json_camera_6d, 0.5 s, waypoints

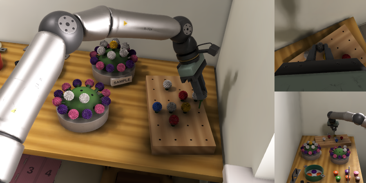R 207 5 992, 37 84 39, -46 53 -71, 24. Camera 736, 4 -78 -62
{"arm": {"position": [0.207, 0.005, 0.992], "rotation": [0.805, -0.086, -0.587, -0.460, 0.533, -0.710], "gripper": 0.024}}

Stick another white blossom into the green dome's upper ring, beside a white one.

{"arm": {"position": [0.130, -0.047, 0.955], "rotation": [0.886, 0.038, -0.463, -0.415, 0.513, -0.751], "gripper": 0.020}}
